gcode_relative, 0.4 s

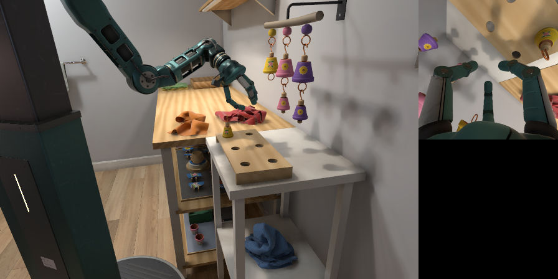R 376 -416 178, 6 -53 -84, 80 53 -28, 46, tips 0 -31 153, 27 15 152, -27 16 153. Base. Camera -491 -588 386, 87 33 -36, 34 -94 -6

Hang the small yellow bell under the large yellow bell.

G91 G1 X0.4 Y95.3 Z-18.4 A-0.8 B-0.7 C-0.2 S45.6
